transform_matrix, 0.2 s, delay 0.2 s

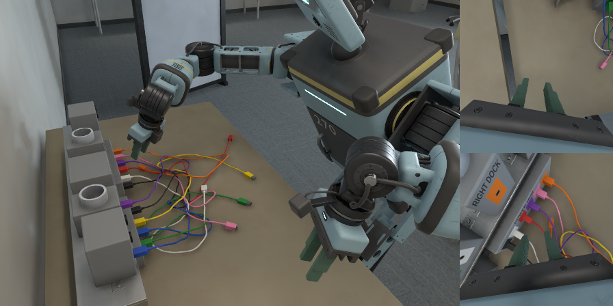R 614 -282 105, 29 -32 -90, -75 -66 0, 32. L 446 353 197, 27 -11 -96, -34 -94 1, 32. Base. Camera 739 675 680, -34 -77 -53, -91 41 0
right matrix: 0.595 -0.751 0.285 0.614 -0.678 -0.660 -0.324 -0.282 0.432 -0.001 -0.902 0.105; gripper: 0.032
left matrix: 0.899 -0.342 0.273 0.446 -0.323 -0.940 -0.111 0.353 0.295 0.011 -0.955 0.197; gripper: 0.032
base: 0.000 0.000 0.000

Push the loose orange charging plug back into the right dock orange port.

right matrix: 0.445 -0.869 0.216 0.602 -0.782 -0.494 -0.380 -0.344 0.437 0.000 -0.900 0.080
left matrix: 0.900 -0.342 0.272 0.446 -0.323 -0.940 -0.110 0.353 0.294 0.011 -0.956 0.196
